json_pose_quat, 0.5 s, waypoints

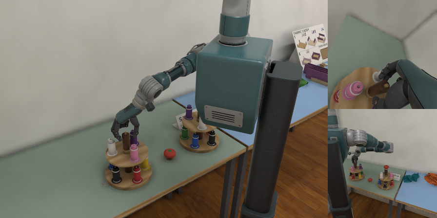R 435 -44 199, -1 0 -100, 82 58 -1, 43, tips 15 18 125, 23 75 125, 6 77 126, -10 40 66, -21 39 59. Base. Camera -110 793 885, 36 -79 -50, -91 -41 -1
{"arm": {"position": [0.435, -0.044, 0.199], "rotation": [0.006, -0.460, -0.888, 0.001], "gripper": 0.043, "thumb": [0.015, 0.018, 0.125], "index": [0.023, 0.075, 0.125], "middle": [0.006, 0.077, 0.126], "ring": [-0.010, 0.040, 0.066], "little": [-0.021, 0.039, 0.059]}, "base": [0.000, 0.000, 0.000]}

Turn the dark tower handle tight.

{"arm": {"position": [0.443, -0.046, 0.198], "rotation": [0.005, -0.461, -0.888, 0.000], "thumb": [0.015, 0.017, 0.125], "index": [0.023, 0.076, 0.125], "middle": [0.006, 0.075, 0.125]}, "base": [0.000, 0.000, -0.001]}
